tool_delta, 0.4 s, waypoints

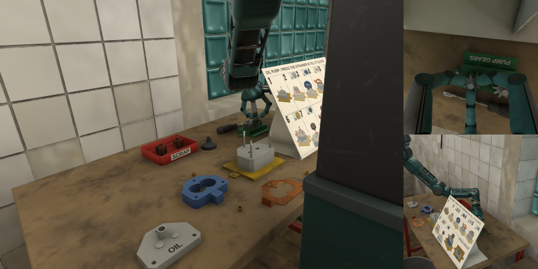R 209 302 976, 20 98 5, -94 21 -28, 24, tips 0 -20 137, 18 10 137, -17 10 136. Base. Camera 346, -3 34 94, 100 8 0

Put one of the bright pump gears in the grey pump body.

R500500500500500500488t500507500i494496500m505497500
